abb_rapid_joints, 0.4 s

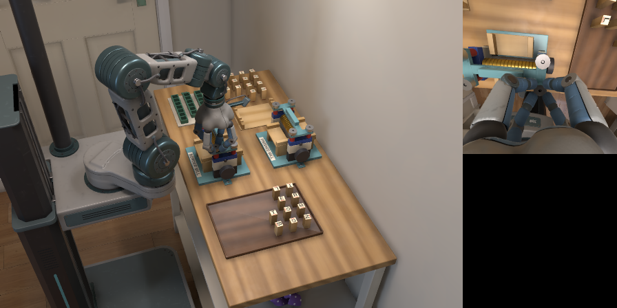R joints 48 -73 -17 138 0 59 156, 373 -31 141, 0 0 -100, -66 -75 0, 21, tips 0 -20 157, 20 0 157, 0 20 157, -20 0 156. Torso joints 586. Base. Camera 52 -1112 1141, 24 70 -68, 95 -32 0
MoveAbsJ [48.1,-73.2,-17.1,138.1,0.3,59.0,156.3], vmax, fine, tool0;
g_MoveTo 20.9;
Set_thumb [0.0,-19.8,156.9];
Set_index [20.4,0.0,156.5];
Set_middle [0.0,20.1,156.6];
Set_ring [-19.7,0.0,156.2];
Set_torso [586.2];
Set_base [0.0,0.0,0.0];

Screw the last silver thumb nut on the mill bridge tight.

MoveAbsJ [47.0,-71.6,-18.0,138.6,0.2,59.3,168.1], vmax, fine, tool0;
g_MoveTo 30.5;
Set_thumb [0.0,-25.1,157.0];
Set_index [24.6,0.0,156.7];
Set_middle [0.0,24.9,156.7];
Set_ring [-24.3,0.0,156.7];
